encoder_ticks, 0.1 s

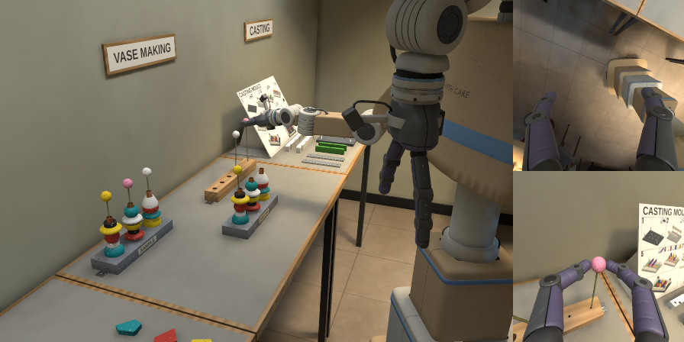R joints 23 17 27 68 17 -23 87, 522 -702 194, 64 -72 -28, -73 -68 8, 20, tips 0 -19 146, 0 18 147. L joints -16 146 18 119 -51 41 -118, 324 367 371, 0 0 -100, 0 -100 0, 126, tips 0 75 146, 0 -74 147. Torso joints 612. Base. Camera 533 889 640, -3 -93 -38, -100 3 -1
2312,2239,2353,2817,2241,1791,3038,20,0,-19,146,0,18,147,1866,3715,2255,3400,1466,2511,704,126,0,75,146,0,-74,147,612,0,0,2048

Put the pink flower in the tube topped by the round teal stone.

2309,2233,2348,2918,2258,1695,3004,5,0,-15,145,0,13,144,1867,3714,2255,3402,1465,2511,704,126,0,75,146,0,-74,147,612,0,0,2048
